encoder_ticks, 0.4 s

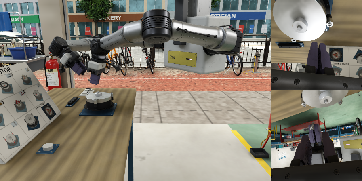R joints 85 39 -85 70 133 -96 -95, 566 -208 214, -45 57 -68, -78 -62 0, 24. L joints 101 -2 -107 81 96 -63 36, 527 -144 167, 17 -18 -97, 73 69 0, 3. Torso joints 332. Base. Camera 886 799 399, -52 -81 -27, -84 54 -1
3021,2496,1082,2849,3558,955,971,24,3199,2024,825,2965,3139,1332,2452,3,332,0,0,2048

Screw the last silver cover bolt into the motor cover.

3003,2472,1087,2843,3556,958,962,24,3195,2031,833,2972,3133,1342,2416,0,332,0,0,2048
